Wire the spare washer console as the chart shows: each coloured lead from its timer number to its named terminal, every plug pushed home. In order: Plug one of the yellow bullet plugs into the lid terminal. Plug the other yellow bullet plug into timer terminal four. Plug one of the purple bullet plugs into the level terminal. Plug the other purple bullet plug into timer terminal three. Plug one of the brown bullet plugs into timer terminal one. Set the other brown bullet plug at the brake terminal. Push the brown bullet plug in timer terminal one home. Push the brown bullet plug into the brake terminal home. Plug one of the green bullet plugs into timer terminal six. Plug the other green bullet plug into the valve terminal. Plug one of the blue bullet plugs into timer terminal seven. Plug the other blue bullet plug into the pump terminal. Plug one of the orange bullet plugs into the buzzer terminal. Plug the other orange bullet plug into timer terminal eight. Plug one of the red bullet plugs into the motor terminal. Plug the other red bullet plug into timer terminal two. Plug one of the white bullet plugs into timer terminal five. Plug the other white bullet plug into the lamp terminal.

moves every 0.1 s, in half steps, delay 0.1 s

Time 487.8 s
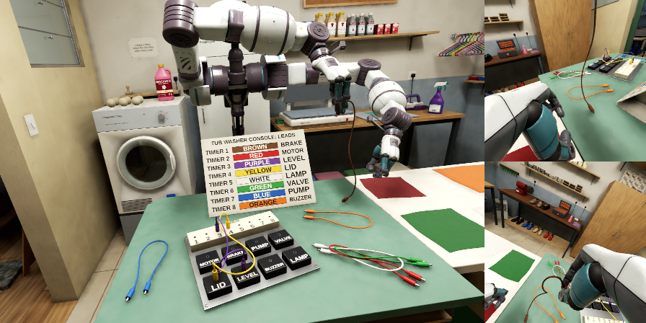C521 R577541470514599501511500401000t522545653i524571655m509556578e452469487 L620614487455589503507500600018t524468633i525415635m508446593e662524615

L513504449498480506500
L505502474496490502500
L501500490498496500500
hold
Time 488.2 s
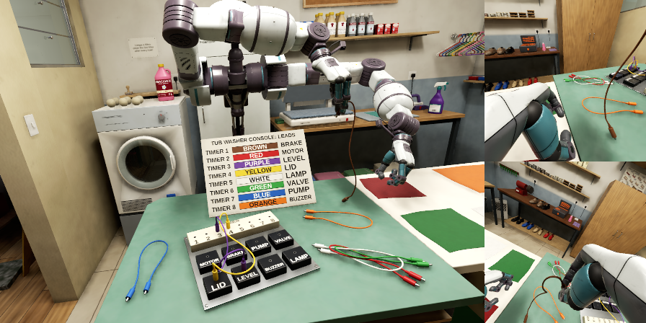C521 R577541469514599501511500401000t522545653i524571655m509556578e452469487 L623615474450586495489500599018t524468633i525415635m508446593e662524607

hold
L500502500
hold
hold
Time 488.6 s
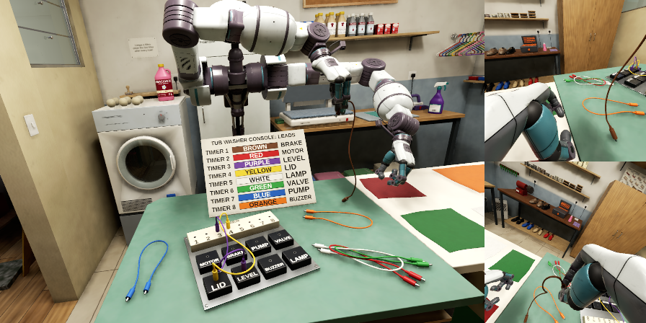C521 R577541469514599501511500401000t522545653i524571655m509556578e452469487 L623615474450586495489500599018t524468633i525415635m508446593e662524607

Lt500501501i500499502
Lt501508510i498490512
Lt501520519i496473519
Lt501532518i497465514
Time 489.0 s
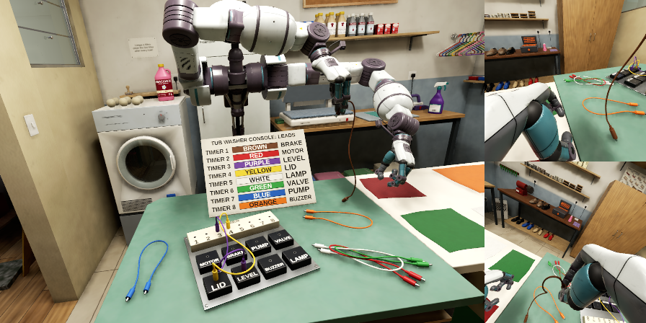C521 R577541470514599501511500401000t522545653i524571655m509556578e452469487 L623615474450587495489500599026t525473640i524408644m508446593e662524607

Lt498534508i499470504
Lt497523501i500486500
Lt497511499i500493499
Lt498505499
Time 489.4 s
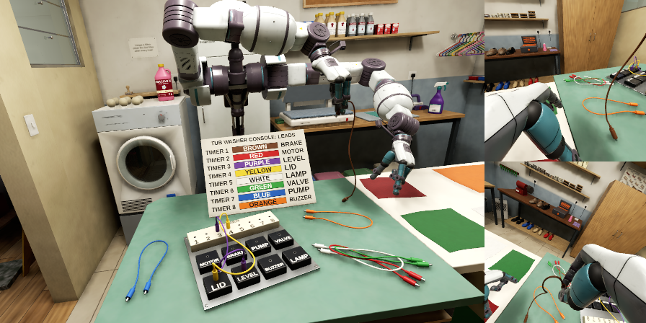C521 R577541469514599501511500401000t522545653i524571655m509556578e452469487 L623615474450587495489500599081t523510653i521372653m508446593e662524607

hold
hold
hold
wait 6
R500496500
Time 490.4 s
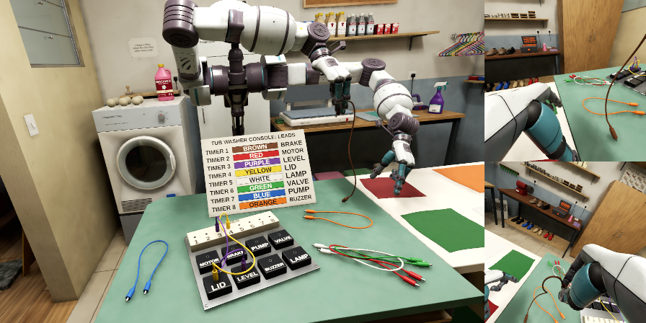C521 R577541469514599501511500401000t522545653i524571655m509556578e452469487 L623615474450587495489500599085t522513652i521370653m508446593e662524607

R500490500
R500488500
R500488500
hold
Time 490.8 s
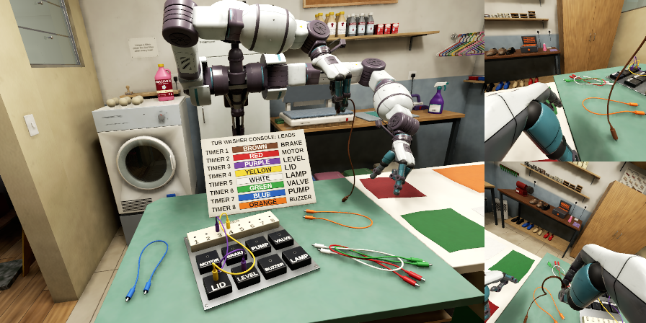C521 R577539470514599501511500401000t522545653i524571655m509556578e452469487 L623615474450587495489500599085t522513652i521370653m508446593e662524607

hold
hold
hold
hold
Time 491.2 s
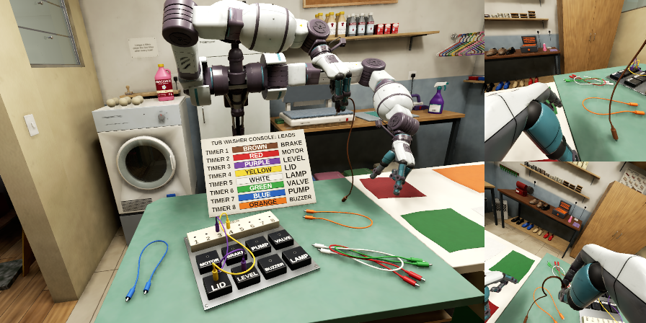C521 R577539469514599501511500401000t522545653i524571655m509556578e452468487 L623615474450587495489500599085t522513652i521370653m508446593e662524607

hold
hold
Rt505520493i503481493
hold
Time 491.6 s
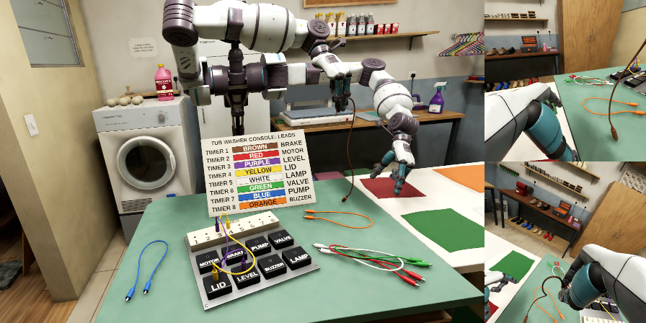C521 R577539469514599501511500401000t522545653i524571655m509556578e452468487 L623615474450587495489500599085t522513652i521370653m508446593e662524607

hold
hold
L496502498500504502500t500494501i500509502
L494502498500508504500t500490501i500513502
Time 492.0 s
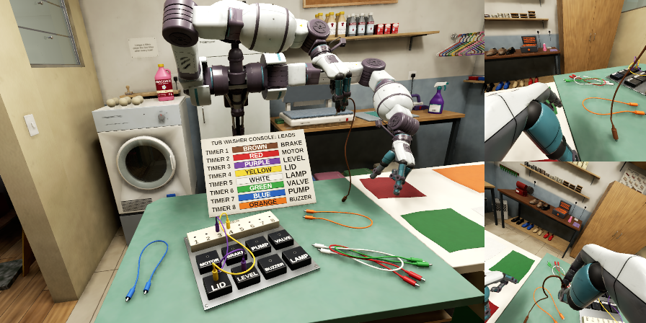C521 R577539470514599501511500401000t522545653i524572655m509556578e452468487 L623615474450586495490500600083t522512652i521373653m508446593e662524606

L494504496502510504500t500488501i500514502
L492504494502510506500t500489500i500512500e501492476
L486504491501516510500t500490500i500511500e498496460
L485506487503524512500t500490500i500510500
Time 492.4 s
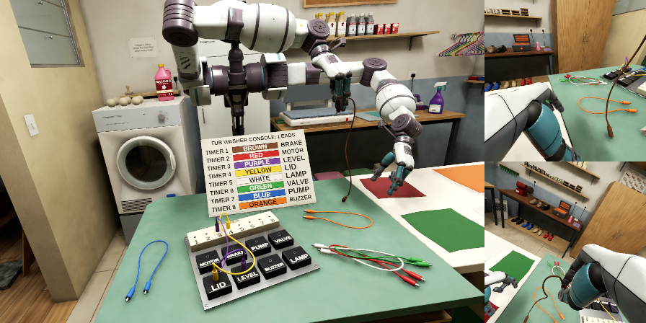C521 R577539470514599501511500401000t522545653i524572655m509556578e452468487 L621616473445584501499499600059t522497653i521391655m508446593e662523601

L481510487505526514500t500489500i500510500
L479510485505526514500t500489500i500511500
L477510485505528514500t499489500i500511500
L475510485507530516500t500490500i501511500
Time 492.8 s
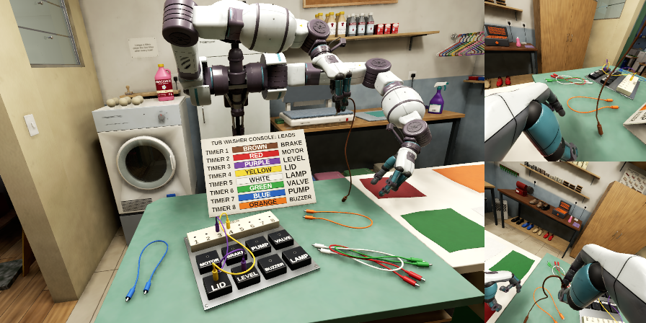C521 R577539469514599501511500401000t522545653i524572655m509556578e452468487 L617617471439578513517497598041t522485653i521402655m508446593e661524591

L475510485509530517500t500490500i501511500e484530429
L475510485509530515500t500491500i500505500e482538429
L475512487511530515500t500491500i500505500e478540429
L473512487511530515500t500499499i500504499m500500499e474542426
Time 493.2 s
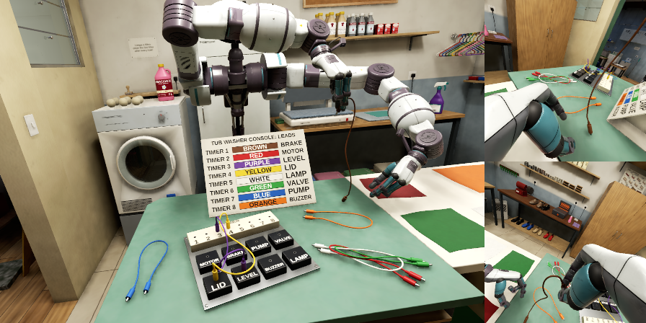C521 R577539469514599501511500401000t522545653i524572655m509556578e452468487 L611619469436569532539494592024t521474653i522413655m508446593e658530576

L471510486511530513500t500501500i500502500m501500500e468544422
R500500500 L469512486513532511500t500499500i500501500m500500501e462548424
L469514488513532511500t500499500m500500501e458550424
L466520492515530511500t501493499i501506499m500500498e454552425
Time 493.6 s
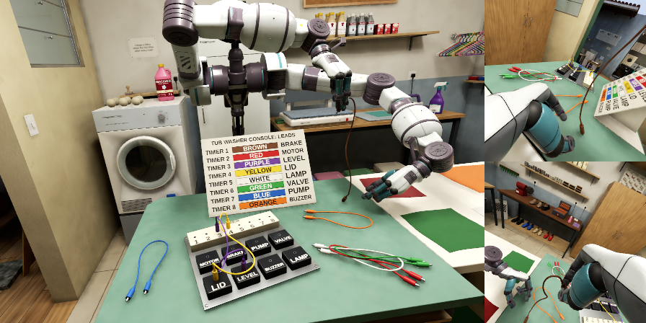C521 R577539470514599501511500401000t522545653i524572655m509556578e452468487 L604622467440558555563491578021t521471653i523415655m509446593e649543556

L466516492514528509500t500498500i500501500m500500499e454548433
L466516496514526507500t500498500i500502500e455546441
L466518502514524507500t500495499i501505499m500500498e457546452
L466518504512522507500t499500500i500498500m500500501e460542460
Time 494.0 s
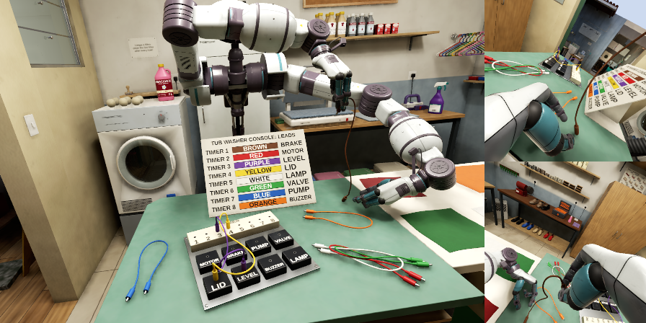C521 R577539469514599501511500401000t522545653i524572655m509556578e452468487 L598624467448550569575489565016t522469653i523418655m509446592e642550546

L472514506508516504500e473526473
L479514509504510502500t500502501e487514487
L487510509502504500500
Rt503519493 L489508509
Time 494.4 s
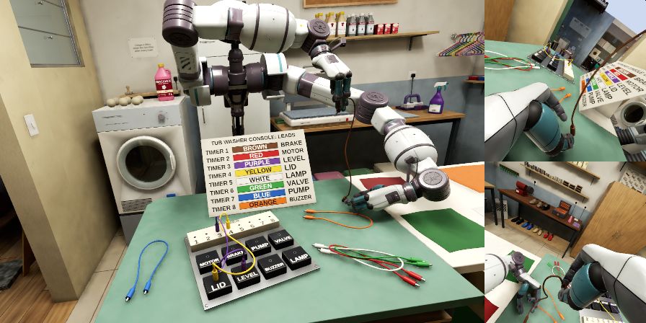C521 R577539469514599501511500401000t522545653i524572655m509556578e452469487 L593627469454545577582488556017t521468653i523416654m509446593e636557541

L493506510
L496504506
L496502504
L496502502
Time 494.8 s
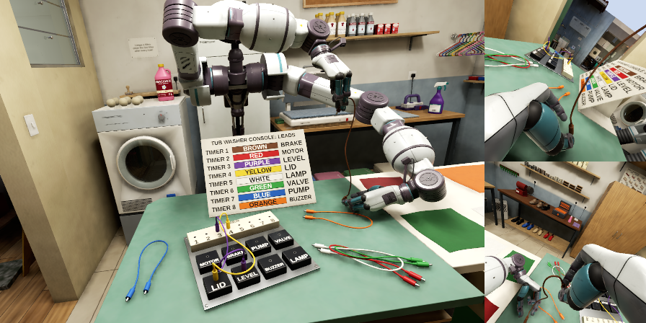C521 R577538470514599501511500401000t522545653i524572655m509556578e452468487 L592628470454545577582488556017t521468653i523416654m509446593e637557542

hold
hold
hold
L494500508505504490500
L489502513507506482500
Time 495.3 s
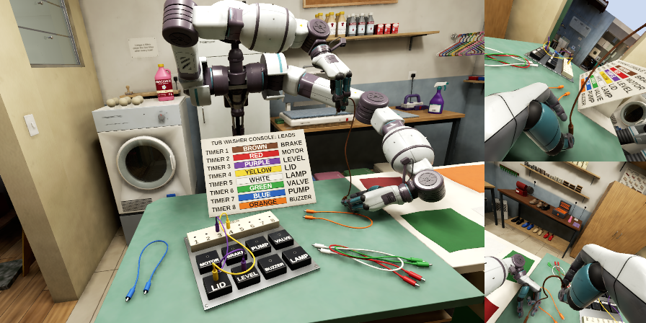C521 R577539469514599501511500401000t522545653i524572655m509556578e452468487 L592629470454545577582488556017t522468653i523416654m509446593e637557542

L491500510505504486500
hold
hold
hold
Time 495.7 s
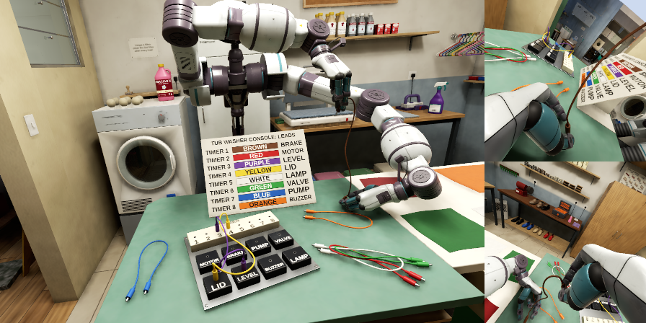C521 R577538469514599501511500401000t522545653i524572655m509556578e452469487 L590629473460546580582479553017t522468653i523416654m509446593e638555542

hold
hold
hold
hold
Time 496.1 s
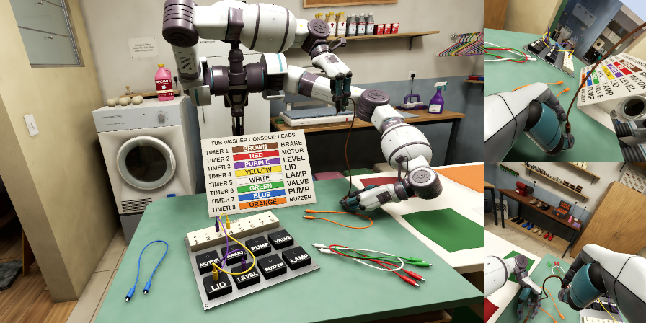C521 R577539469514599501511500401000t522545653i524572655m509556578e452469487 L590629472460546580582479553017t522468653i523416654m509446593e638555542

hold
hold
L498500502498502498500t500498500
L496498504t500495500i500503500
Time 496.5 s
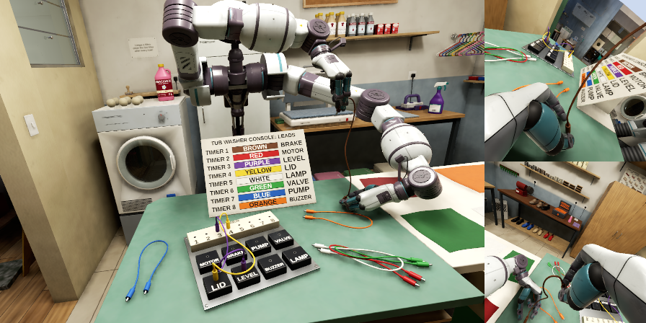C521 R577539469514599501511500401000t522545653i524572655m509556578e452468487 L590629473460546580582479553017t522468653i523416654m509446593e638555542

L496498504498500498500t500494500
Lt500495500i500504500
Lt500496500i500504500
Lt499496500i500504500
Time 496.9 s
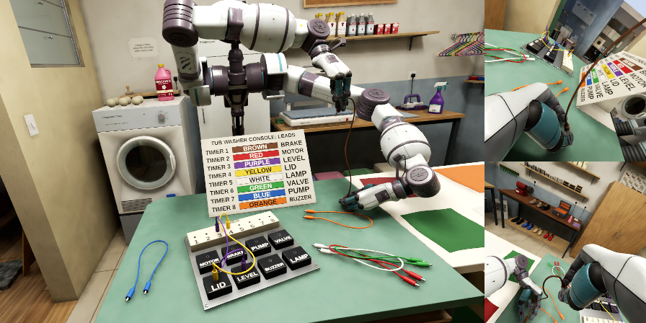C521 R577538470514599501511500401000t522545653i524572655m509556578e452468487 L590629473461547579582478553009t522462653i523419655m509446593e639554543

Lt500496500i501504500
Lt500496500i501504500
Lt500496500i500504500
Lt500496500i500504500
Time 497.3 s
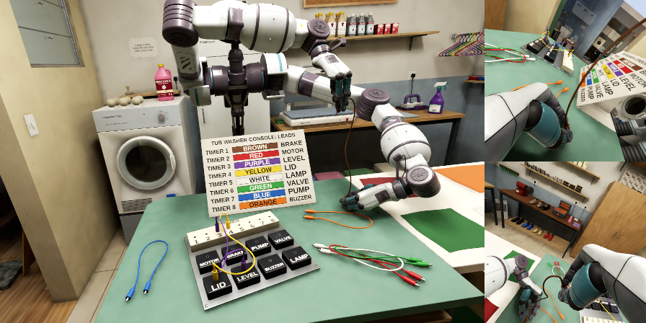C521 R577539469514599501511500401000t522545653i524572655m509556578e452469487 L590629473461547579582479553003t522458653i524424655m509446593e639554543

Lt500496500i500504500
Lt500496499i500503499
Lt501489496i502510496m500500497
Lt502482493i503517493m500501496
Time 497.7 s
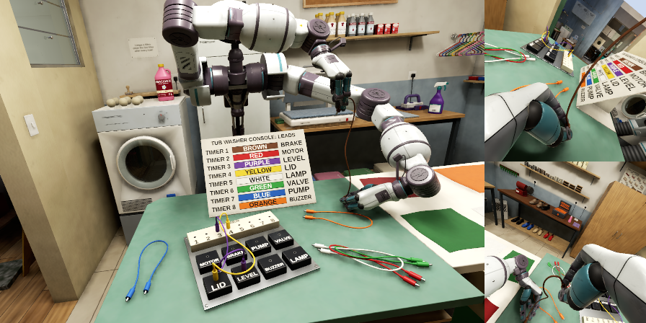C521 R577539469514599501511500401000t522545653i524572655m509556578e452468487 L590629473461547579582479553000t522455654i524426655m509446593e639554543

Lt502481492i503518493
Lt502481493i503518494m500500496
Lm500500496
Lm500500496
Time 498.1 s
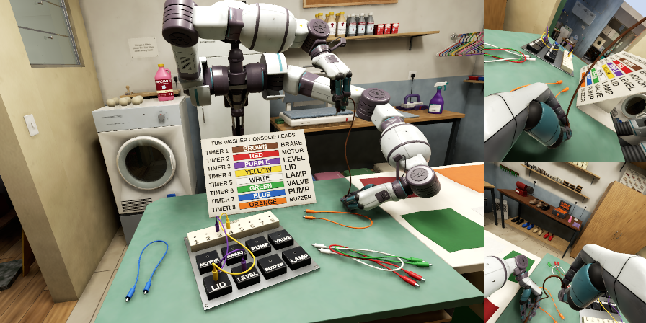C521 R577539469514599501511500401000t522545653i524572655m509556578e452468487 L590629473461547579582479553000t521454652i524427654m509446588e639554543

Lm500500496
hold
Lm500500496
Lt502488496i502512496m500500498
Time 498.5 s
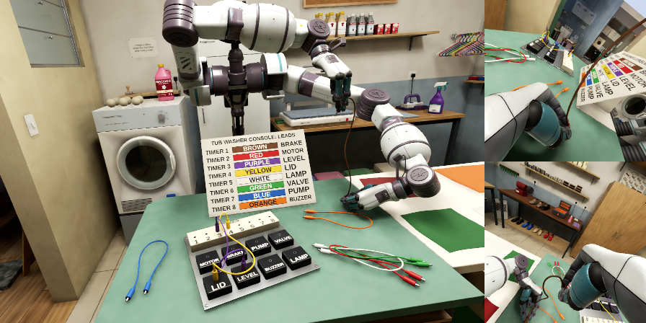C521 R577539469514599501511500401000t522545653i524572655m509556578e452468487 L590629473461547579582479553000t521454652i524427654m509446583e639554543

Lt500497499i500503499m500500501
Lt500501500i500499500
Lm500500502
Lt500501500
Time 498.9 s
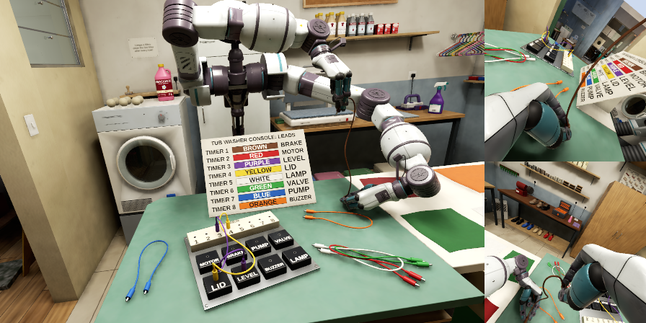C521 R577539469514599501511500401000t522545653i524572655m509556578e452468487 L590629473461547579582479553000t520455653i524426655m509446583e639554543

Rt502518493i503480492 Li500499500
Lt500503500i499497500
Lt500503500i499496500
Lt501503500i500498500m500500501
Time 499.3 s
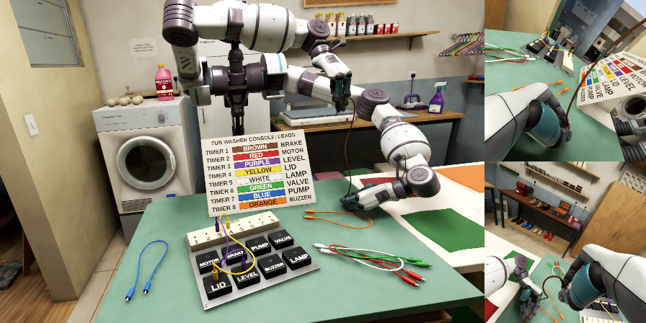C521 R577539469514599501511500401000t522545653i524571655m509556578e452469487 L590629473461547579582479553001t520457653i524424655m509446584e639554543

Lt501503500i500499500m500501504
Lt501503500m500500506
Lm500499506
Lm500498504
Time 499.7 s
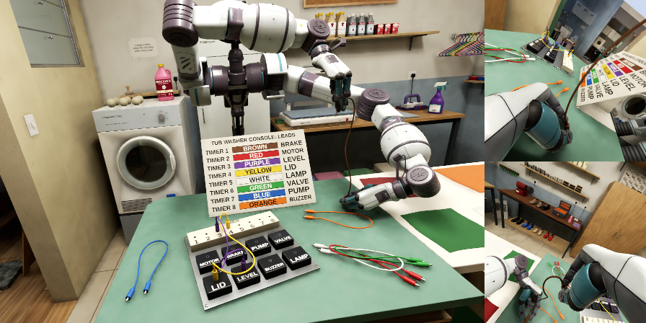C521 R577539469514599501511500401000t521544652i524571655m509556578e452468487 L590629473461547579582479553006t521461653i524422655m509447587e639554543

L498500502m500500503
L496500502m500500502
hold
hold
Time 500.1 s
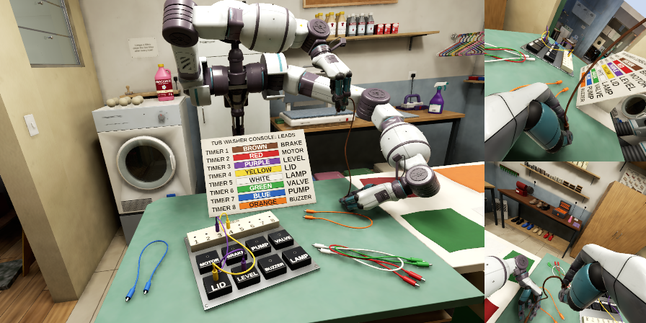C521 R577539469514599501511500401000t521544652i524571655m509556578e452468487 L589629473461547579582478553007t521462653i524422655m509446592e639554543

Lt500501500
Lt500498500i500503500
Lt500497500i500504500
Li500504500
Lt500497500i500504500
Li500504500
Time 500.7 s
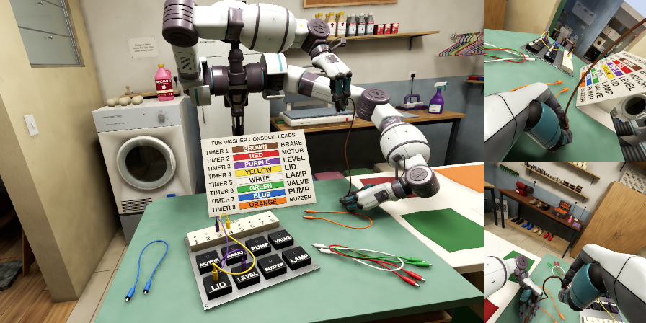C521 R577539469514599501511500401000t521544652i524571655m509556578e452468487 L589629473461547579582479553003t521459653i524426655m509446592e639554543

Lt500497500i500504500
Li501504499
Lt501490497i502511496m500500497
Lt502482494i503517493m500501496
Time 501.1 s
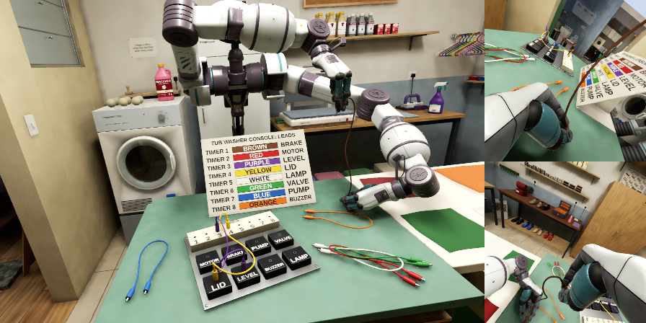C521 R577539469514599501511500401000t521544652i524571655m509556578e452468487 L589629473461547579582479553001t521458653i524429655m509446592e639554543

Lt502481493i503517493
Lt502480493i503518493m500500496
Lt503481494m500500496
Lm500500496
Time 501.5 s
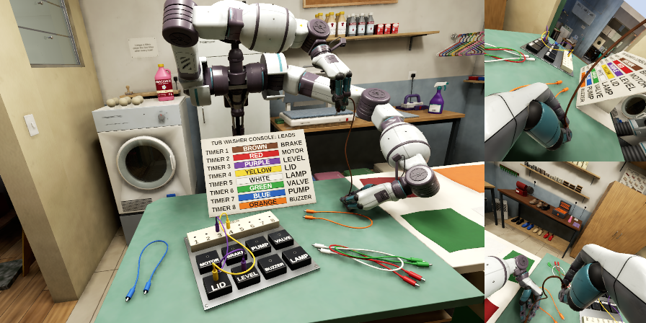C521 R577539469514599501511500401000t521544652i524571655m509556578e452468487 L589629473461547579582479553000t521456652i525430654m509446588e639554543

Lm500500496
hold
Lm500500496
hold
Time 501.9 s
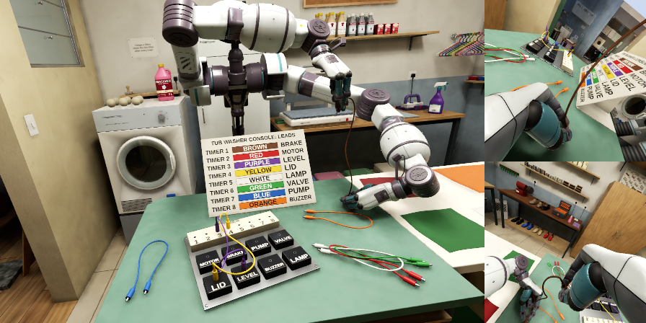C521 R577539469514599501511500401000t521544652i524571655m509556578e452468487 L589629473461547579582479553000t521456653i524430654m509446583e639554543

hold
Lm500499498
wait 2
R488504495500500498500 L500496500
R471510488500500496500 L500490500
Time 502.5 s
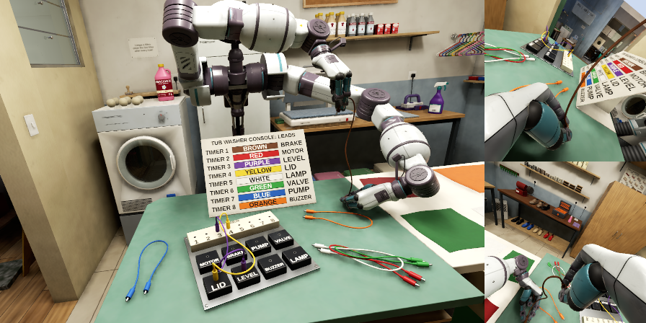C521 R577539469514599501511500401000t521544652i524571655m509556578e452468487 L589629473461547579582479553000t521456653i524430654m509445579e639554543

R443520479500500494500e435512488 L500480500
R420526470503500490500e407518487 L498468500
R402530465503500488500e384528488 L498448500
R394536462503500488500e378536491 L496432500
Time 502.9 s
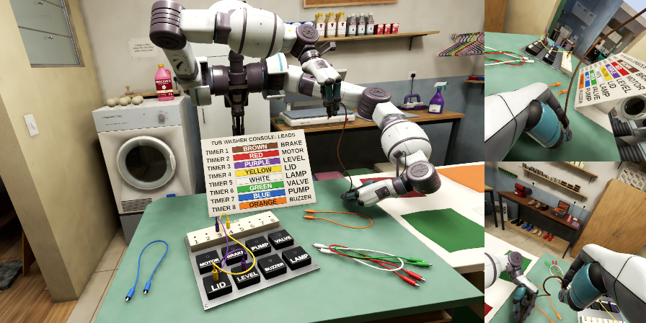C521 R567542465519598502511500401000t521544652i524571655m509556578e439471485 L589624473461547579582479553000t521456653i524430654m509445579e640552544

R394536462503500488500e372538499 L492412492498496500500
R396540462503500488500t504519494e376548503 L483410489498492500500
R398534462501500488500e377550511 L467406476494488500500
R396538462503502488500e379550520 L452418469492482498500
